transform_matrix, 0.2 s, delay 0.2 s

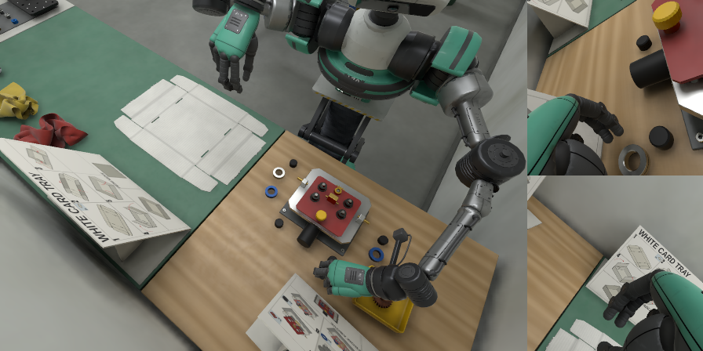R 468 -179 359, 0 0 -100, 100 -1 0, 23, tips 15 28 124, 24 66 126, 6 66 125, -10 40 66, -21 39 60. L 643 214 43, 0 1 -100, -27 96 1, 47, tips 15 -16 124, 24 -78 126, 7 -78 125, -10 -40 66, -22 -39 60. Base. Camera 842 97 766, -43 -24 -87, -53 85 3
right matrix: 0.014 1.000 0.000 0.468 1.000 -0.014 0.002 -0.179 0.002 0.000 -1.000 0.359; gripper: 0.023; thumb: 0.015 0.028 0.124; index: 0.024 0.066 0.126; middle: 0.006 0.066 0.125; ring: -0.010 0.040 0.066; little: -0.021 0.039 0.060
left matrix: -0.963 -0.270 -0.001 0.643 -0.270 0.963 0.008 0.214 -0.001 0.008 -1.000 0.043; gripper: 0.047; thumb: 0.015 -0.016 0.124; index: 0.024 -0.078 0.126; middle: 0.007 -0.078 0.125; ring: -0.010 -0.040 0.066; little: -0.022 -0.039 0.060
base: 0.000 0.000 0.000

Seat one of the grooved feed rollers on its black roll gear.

right little: -0.021 0.038 0.059
left matrix: -0.963 -0.270 -0.001 0.644 -0.270 0.963 0.008 0.214 -0.001 0.008 -1.000 0.020; gripper: 0.038; thumb: 0.015 -0.021 0.124; index: 0.024 -0.073 0.126; middle: 0.007 -0.073 0.125; ring: -0.010 -0.040 0.065; little: -0.021 -0.039 0.060
